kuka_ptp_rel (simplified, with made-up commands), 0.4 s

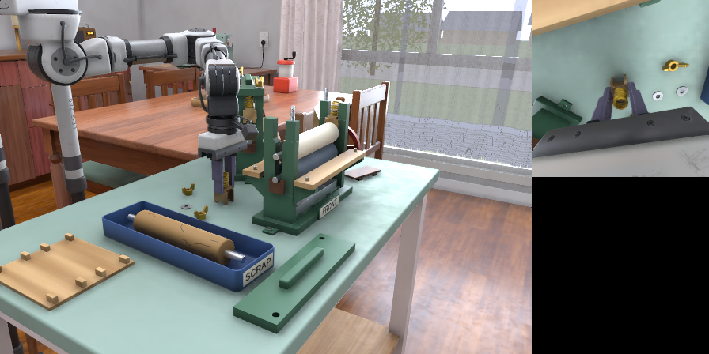R joints -57 94 96 122 -90 -82 -48, 647 -30 891, 0 -1 -100, -30 -95 0, 28. Torso joints 659. Base. Camera 965 -887 1229, -24 91 -33, 97 26 1

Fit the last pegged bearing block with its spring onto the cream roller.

PTP_REL {A1 -0.19, A2 0.69, A3 -1.60, A4 0.15, A5 -1.40, A6 -0.97, A7 0.08}
GRIP(0.4)
